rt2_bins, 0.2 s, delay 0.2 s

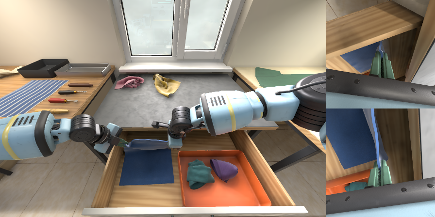R 512 -32 131, 15 15 -98, 99 -1 15, 3. L 507 184 129, 21 -40 -89, 85 -38 37, 3. Base. Head 0 43. Camera 241 0 611, 73 0 -68, 0 -100 0

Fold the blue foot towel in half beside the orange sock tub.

0 123 129 125 127 130 128 253 123 128 126 138 128 111 254 128 128 128 128 128
